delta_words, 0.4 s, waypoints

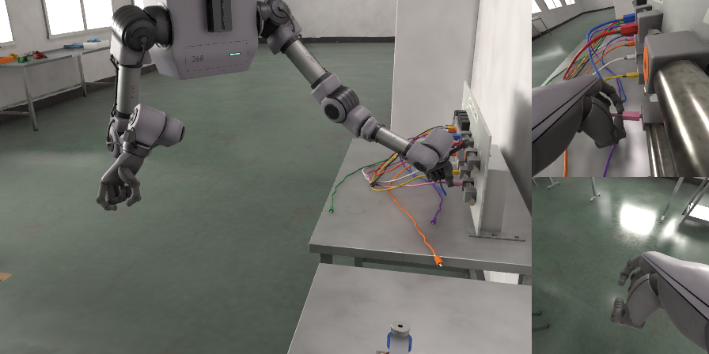R -363 493 1120, 23 85 -48, -94 33 13, 12, tips 15 28 108, 23 65 109, 5 43 74, -11 40 66, -27 38 60. L 573 628 1532, 42 91 -2, 10 -6 -99, 0, tips 13 -38 107, 22 -55 111, 5 -45 63, -12 -43 56, -28 -41 51. Base. Camera 710, -1 35 94, 100 4 0

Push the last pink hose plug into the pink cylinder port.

R right 3 near 2 tipaway 0 L right 18 up 9 near 12 cw 1 tipright 1 open 1t504490495i499515491m500500500r500500500l500500500 B500500500
